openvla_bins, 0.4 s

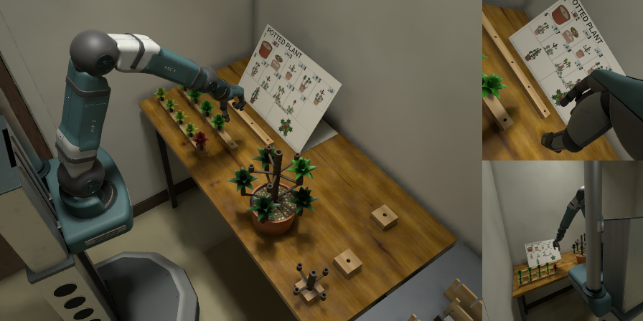R -22 -157 1440, 8 69 72, 66 -58 47, 34, tips 15 13 124, 15 80 125, 6 43 74. Base. Camera 1976, 0 -64 -77

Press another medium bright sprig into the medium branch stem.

100 116 193 127 111 107 90 128 128 128 128 128 128 128 128 128 128 128 128
